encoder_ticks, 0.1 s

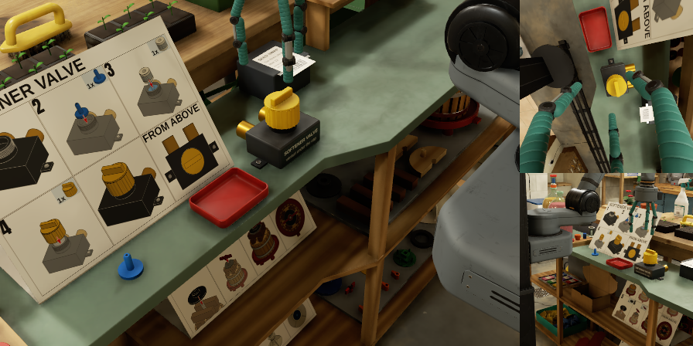R joints 20 -22 24 102 -17 64 44, 561 -39 213, -1 1 -100, 87 50 -1, 98. Torso joints 750. Base. Camera -39 615 712, 55 -54 -64, -74 -67 -6
2273,1802,2320,3207,1857,2782,2548,98,750,0,0,2048

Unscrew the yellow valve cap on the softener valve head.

2276,1839,2383,3180,1866,2732,2636,98,750,0,0,2048
